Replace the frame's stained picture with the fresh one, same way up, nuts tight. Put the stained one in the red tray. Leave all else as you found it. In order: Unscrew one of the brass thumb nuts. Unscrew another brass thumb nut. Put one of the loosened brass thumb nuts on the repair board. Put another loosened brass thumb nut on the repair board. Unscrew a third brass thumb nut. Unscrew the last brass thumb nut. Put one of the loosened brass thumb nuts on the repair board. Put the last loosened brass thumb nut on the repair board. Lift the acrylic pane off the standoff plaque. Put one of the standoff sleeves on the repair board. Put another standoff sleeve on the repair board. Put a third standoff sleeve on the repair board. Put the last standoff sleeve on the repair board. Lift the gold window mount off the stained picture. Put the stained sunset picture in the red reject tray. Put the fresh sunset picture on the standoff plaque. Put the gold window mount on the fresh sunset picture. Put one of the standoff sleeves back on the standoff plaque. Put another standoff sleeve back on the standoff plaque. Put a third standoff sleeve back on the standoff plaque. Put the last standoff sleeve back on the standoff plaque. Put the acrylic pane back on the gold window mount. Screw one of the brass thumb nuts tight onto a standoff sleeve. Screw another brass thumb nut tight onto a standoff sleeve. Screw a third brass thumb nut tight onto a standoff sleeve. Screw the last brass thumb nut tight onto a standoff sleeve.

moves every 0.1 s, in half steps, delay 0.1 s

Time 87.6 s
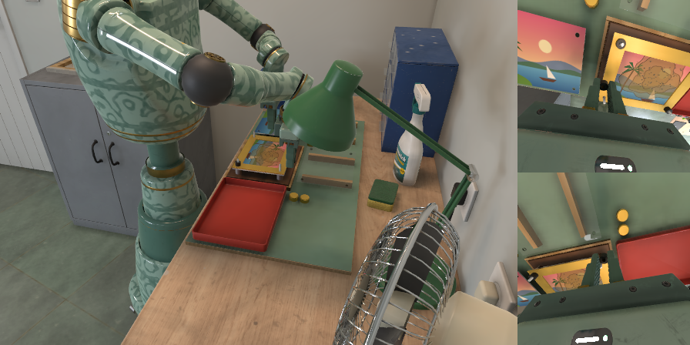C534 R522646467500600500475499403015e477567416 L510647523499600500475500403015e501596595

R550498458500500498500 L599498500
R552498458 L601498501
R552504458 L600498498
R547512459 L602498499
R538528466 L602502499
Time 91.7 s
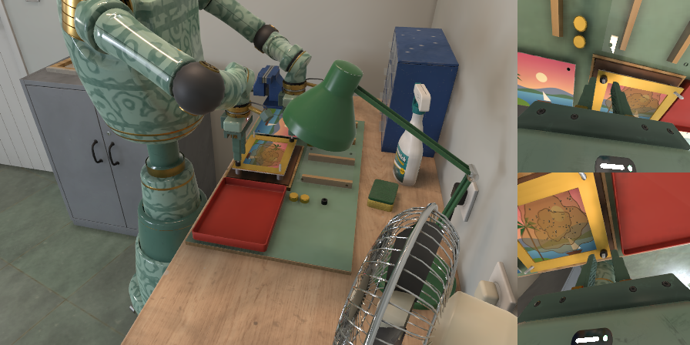C534 R485647481500600500475500403028e473570412 L523648515500600500475500403028e504595585

R498500500
hold
R500500500 L500500500
R500508500 L500510500
R498518502 L500520500
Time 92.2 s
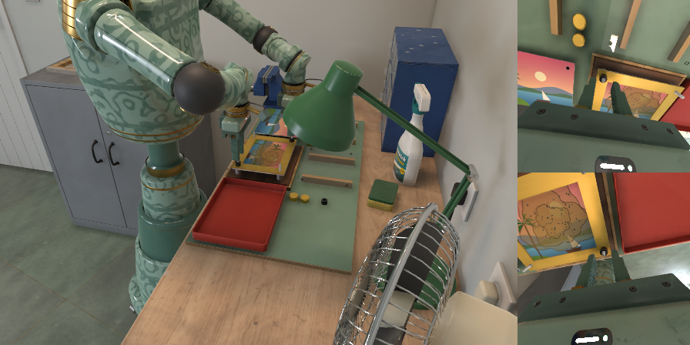C534 R485648481500600500475500403028e473570413 L523648515500600500475500403028e504596585

R498524500 L500526500
R498524500 L498526500
R498520500 L498520502
R500512500 L500512502
R500506500 L500506500
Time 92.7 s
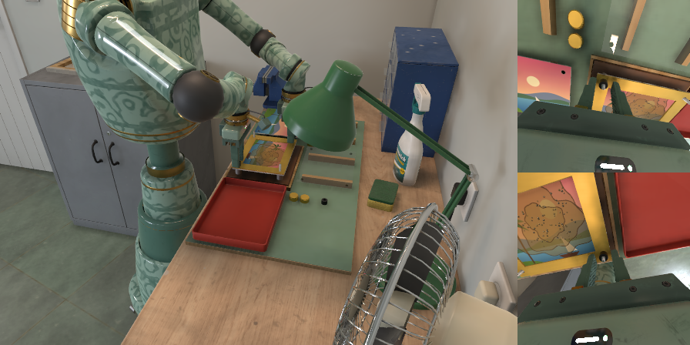C534 R484654481500600500475500403028e472575414 L523655516500600500475500403028e501599585

L500502500
hold
R500498500500500500482 L500500502500500500482
hold
hold
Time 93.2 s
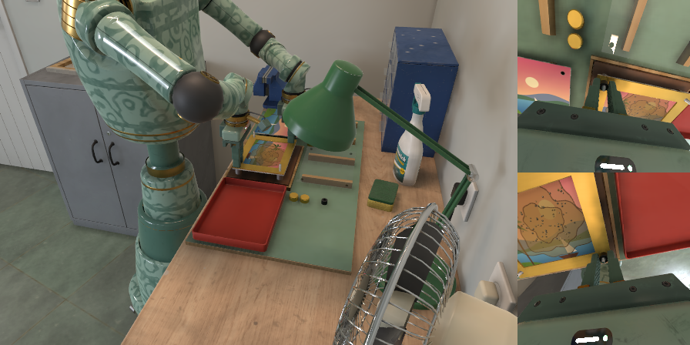C534 R484654481500600500475500403015e472575414 L523655516500600500475500403015e501599585

hold
R500498502500500500495 L500498500500500500495
R498492502500500500504 L498492500500500500504
R498486500 L498484500
R500478500 L500478500
R500472500 L500472500
R500472500 L500472500
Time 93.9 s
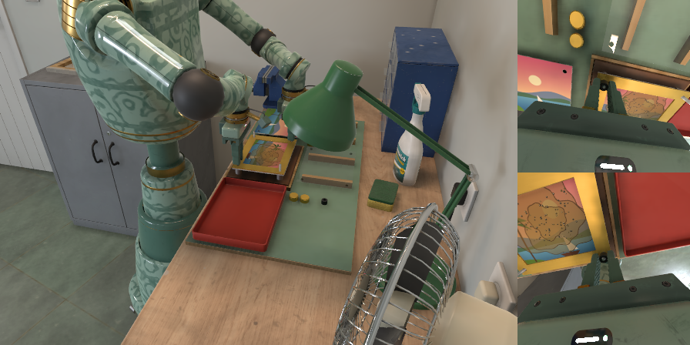C534 R484650481500600500475500403015e473572413 L523651516500600500475500403015e503597585

R505476497 L502474500
R527484482 L515484505
R556494469 L535494510
R578500456 L552498515
R589500450 L562498518
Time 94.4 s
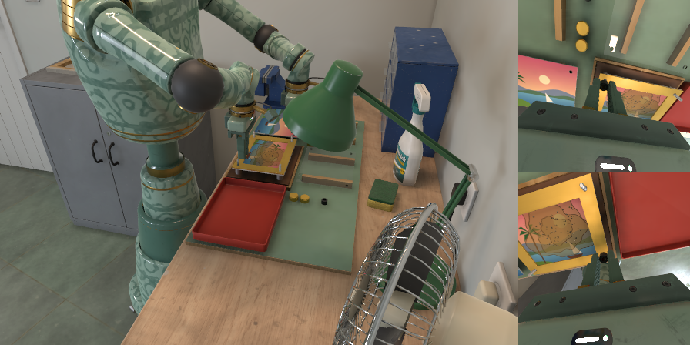C534 R492646476499600500475500403015e472568410 L528647517499600500475500403015e505594585

R594498447 L568498519
R594498447500500498500 L568498519
R594498447 L566500519
R592500446 L564506519
R592502448 L554526515
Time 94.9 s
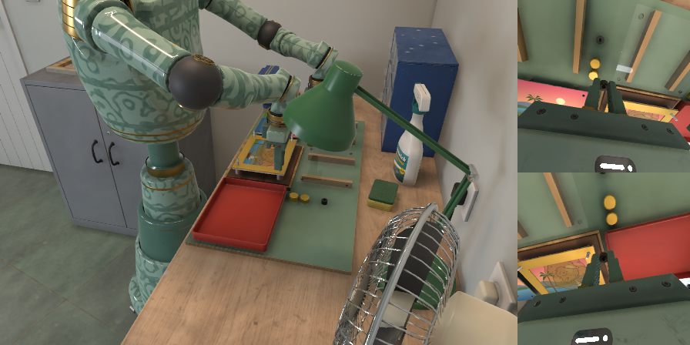C534 R518646462499600500475500403015e473566411 L546647522499600500475500403015e508591583

R589508450 L541546511
R571538461500500498500 L521558506
R547570473 L508560503
R522580488 L498552500
R507570497 L498540500
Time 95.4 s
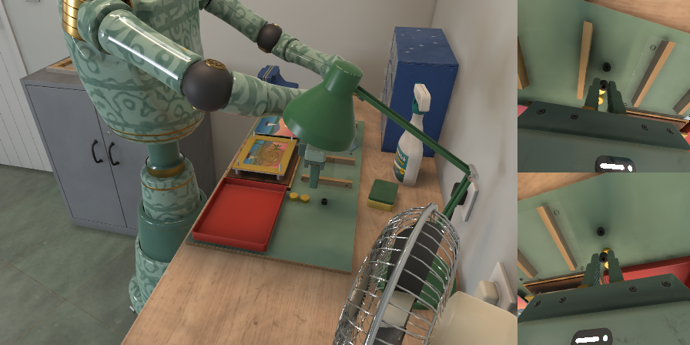C534 R536656451499600500475500403015e477575421 L554661524499600500475500403015e506594577

R500548502 L498528500
R498528502 L498520502
R498510502 L498510500
hold
R498506502
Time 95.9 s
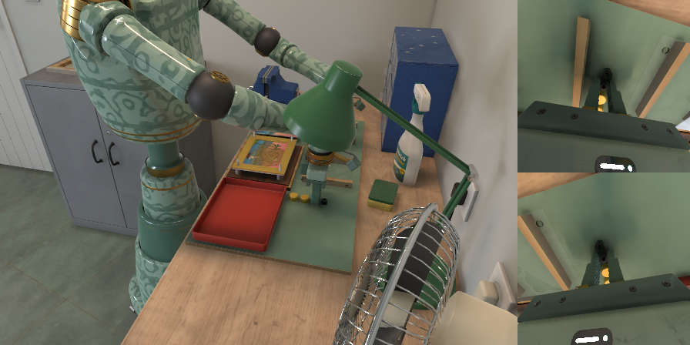C534 R536664451500600500475500403015e477579424 L554665524500600500474500403015e505595575

hold
R498506502500500500513 L498506500500500500513
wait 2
L500502500
R500498500 L500500500
R500490500 L500492500
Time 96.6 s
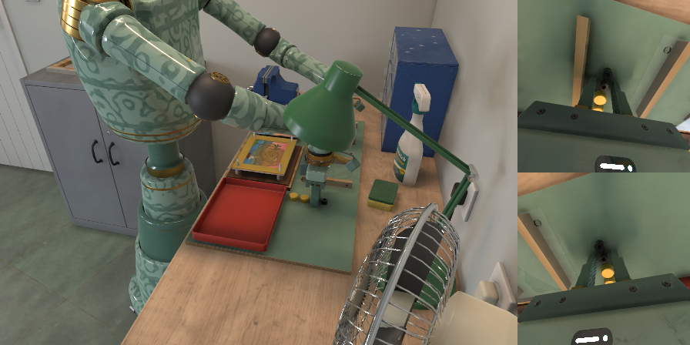C534 R536665451500600500475500403028e476579424 L553666524500600500474500403028e505595575

R500480500 L500482500
R500468500 L500468500
R498458500 L498456500
R496444501e502464476 L498444502
R491436507e502458474 L490436500
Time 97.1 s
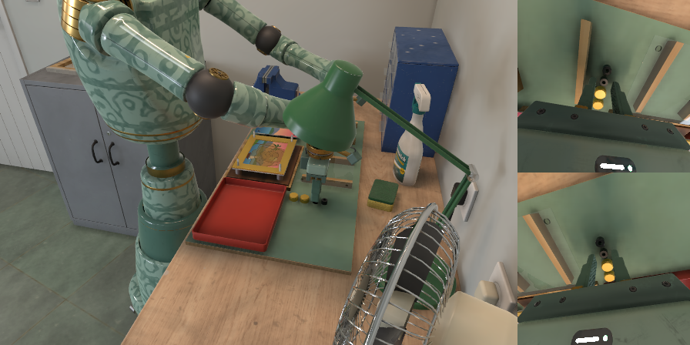C534 R536659451500600500475500403028e476576421 L554660524500600500474500403028e506594578

R468444521 L462442498
R443458539500500502508 L432458493500500500508
R425478550498500502500 L410478491502500500500
R420494554 L402494492
R418500555 L400502491
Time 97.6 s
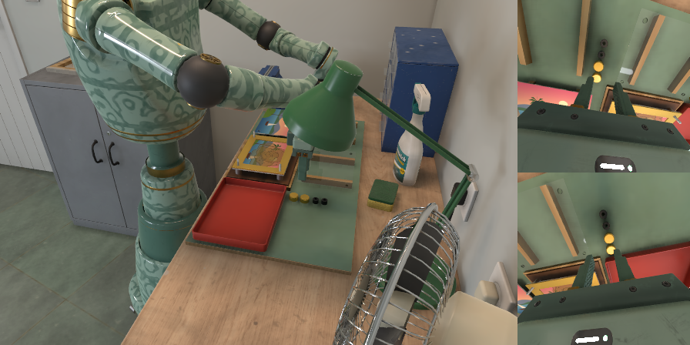C534 R524646460500600499475499403036e474567412 L539647523501600500475501403036e505593588

R418500555 L400502489e481520517
R420500554500500502500 L400504489e482522511
R424500552 L406502490e485516506
R438502542 L424502493502500502500e489510502
R457502529 L446502495e492508499
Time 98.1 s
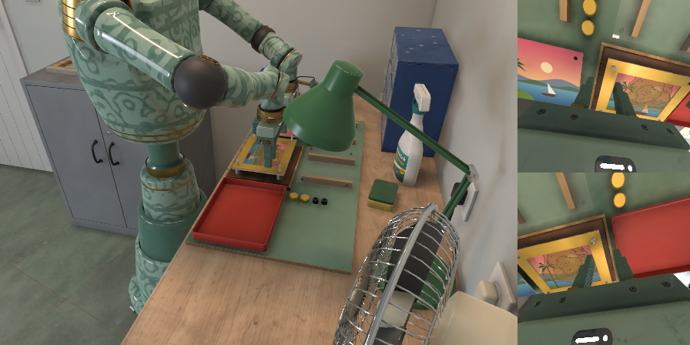C534 R505647473500600499475499403036e474567412 L516648520501600500475501403036e502597591

R477500514 L472502497
L490500498
hold
R500500500
R500502500 L498502500
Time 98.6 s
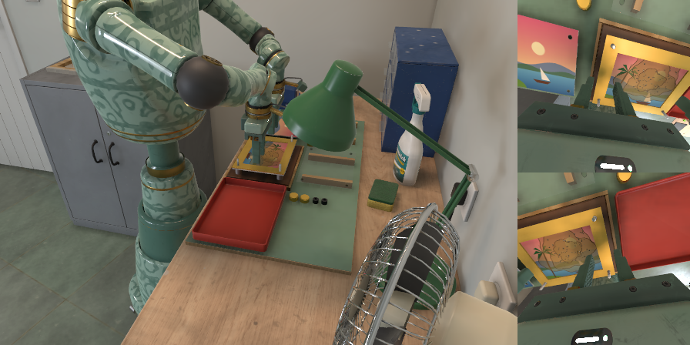C534 R499647477500600499475499403036e475568413 L509648520500600501475501403036e500598591

R500514500 L498512500
R498526502 L498524500
R498534502 L500534500
R498536500 L498536500
R500526500 L500526500
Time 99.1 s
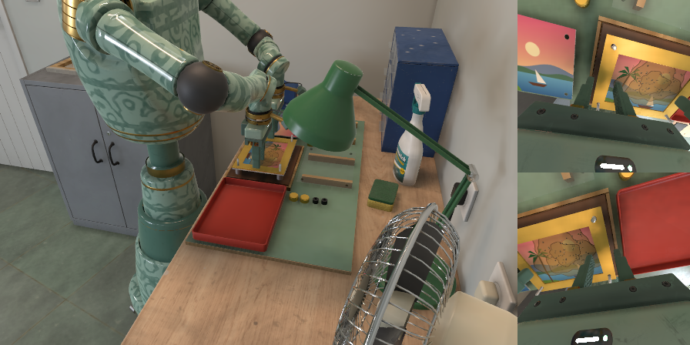C534 R499652477499600499475499403036e474571414 L508653520500600501475501403036e498600591

R500514500 L500514500
R500506500 L500506500500498498500
hold
L500504500500500500500
hold
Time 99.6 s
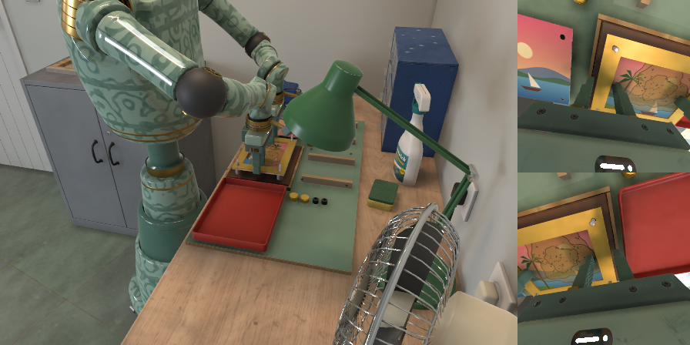C534 R499655477500600499475499403036e474574415 L508656520501600501475501403036e497602591

R498502500498500500486 L500504500500500500486
hold
hold
hold
R500498500 L498500500
R500492500 L498494500
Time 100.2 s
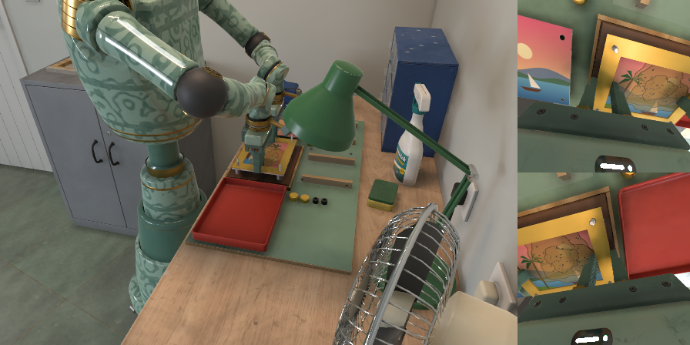C534 R499655477500600499475499403025e474573415 L508656520500600501475501403025e497602591

R500482500 L498484500
R500474500 L500474502
R500468500 L498470502
R498468500 L498468500
R513472496 L512474498
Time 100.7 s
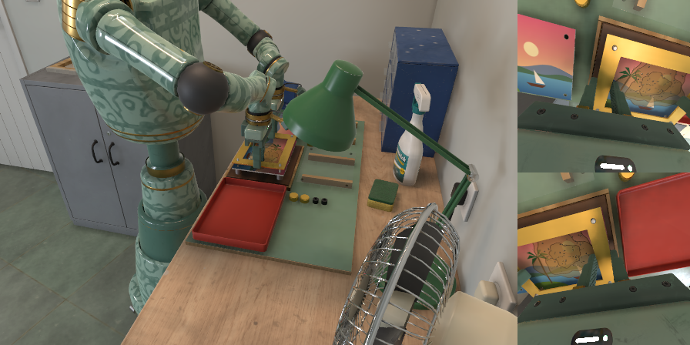C534 R499651477500600498475498403025e475570414 L508652520500600501475501403025e499600591

R536480492 L536480492
R561490486 L559488486
R580496481502500500500 L579496479e516492466
R589498478 L587498476e513494458
R593500479 L591498477
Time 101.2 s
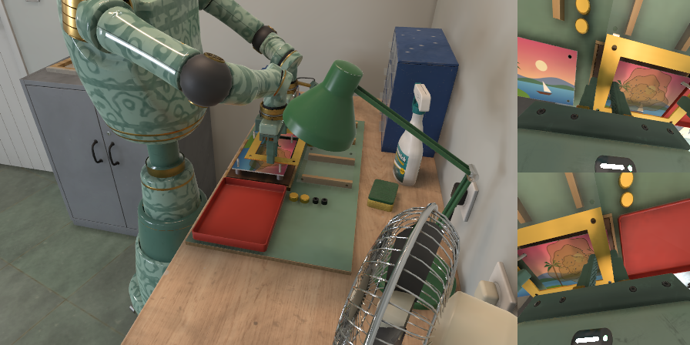C534 R513646473499600499476499403025e477567417 L522647516500600501475501403025e504596584

R593500479 L591498477
R591500479 L589498474
R586510480 L585508476
R576532482 L575526478
R551548488 L553542485
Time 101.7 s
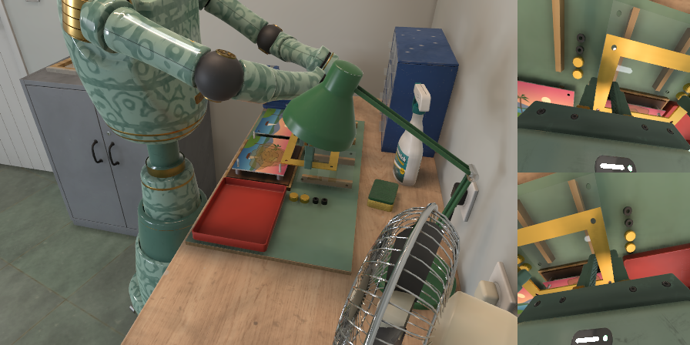C534 R537648467498600499476499403025e482571429 L546649510499600502475502403025e508591569

R521554495 L526548490
R502546500498502498500 L505542495
R497532504 L498528498
R498516502 L498514498
hold
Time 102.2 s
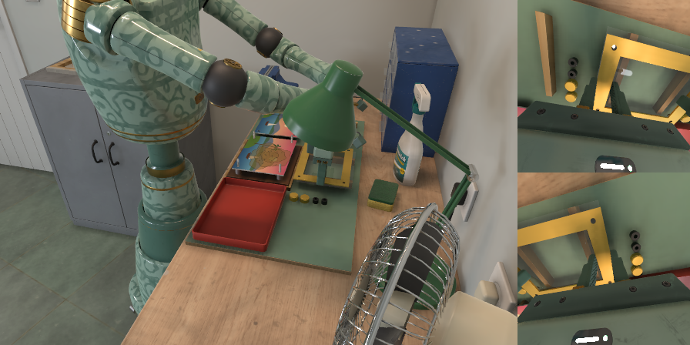C534 R542658466499600499475499403025e482576435 L551659509500600502475502403025e506592564

R498502502
hold
hold
R498502502500500500510 L498498498498500500510
R498502502500500500508 L498498498500500500508
hold
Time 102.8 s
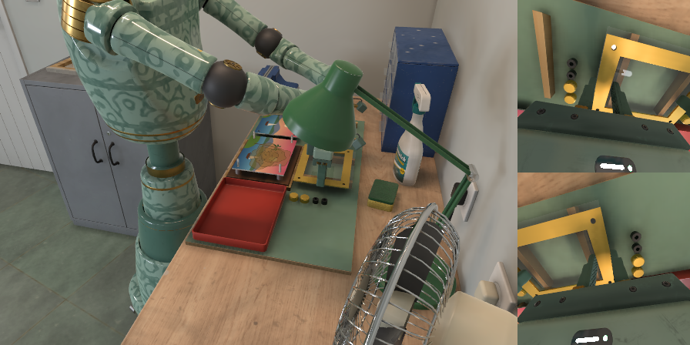C534 R542659466500600499475499403036e482577435 L551659508501600501474501403035e506593564

hold
R498498500 L500496502
R498492500 L500492502
R498484500 L500486500
R498478502 L498478500
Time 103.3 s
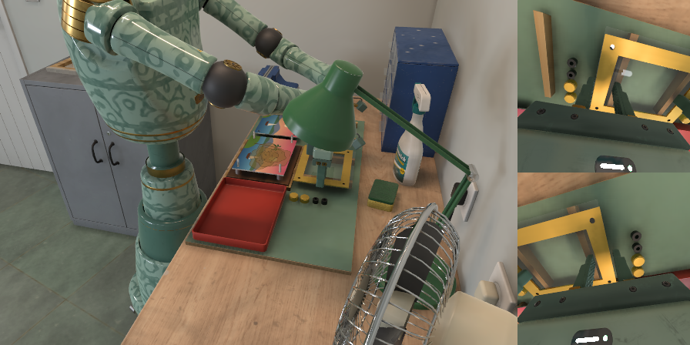C534 R542658466500600499475499403033e482576434 L551658509501600502475502403033e507592564

R493464503502500500500 L492464501498500502500
R483444507504500499500 L479446503494500501500
R459444513507500497531e489462441 L452448508491500503531
R425464526509500497500 L418468515491500503500
R401484532510500500500 L397488519491500503500
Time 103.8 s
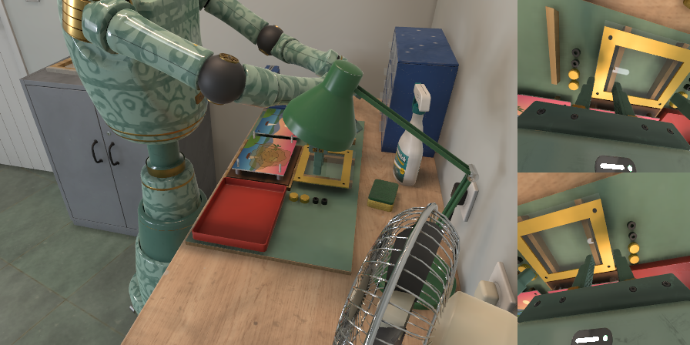C534 R538648468501600502475502403051e481570426 L546649509500600498475498403038e507592572

R393494533510500500500 L391498520491500505500
R393498535508500499500 L389500520491500505500
R395498535508500499500 L391500520493500505500
R406498531508500499500 L404500518493500505500
R425500524506500501500 L425502514495500503500
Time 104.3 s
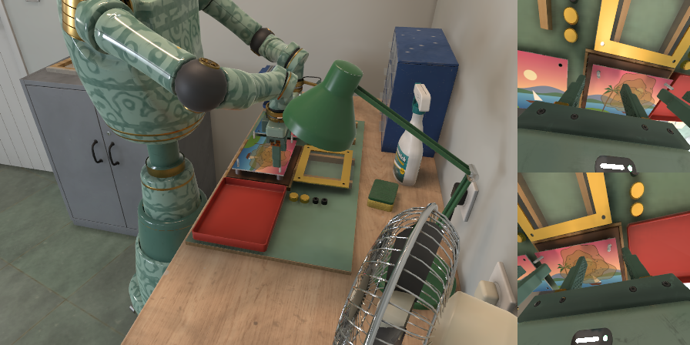C534 R508646478504599511475511404064e472569410 L516647515498599489475488404064e499599592

R453500516504500501500 L452502508
R481500507 L479500503498500502500
L496500501
hold
hold
